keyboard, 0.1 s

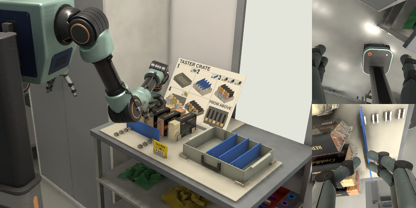R -27 719 1530, -17 97 19, -77 -1 -64, 11, tips 0 -15 146, 12 14 146, -12 13 147. L -462 683 1720, -1 100 -1, 93 0 -36, 126, tips 0 75 145, 12 -74 147, -12 -74 147. Base. Camera 843, 0 40 92, 100 -1 0

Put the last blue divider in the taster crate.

R> a5 f4 w3 q1
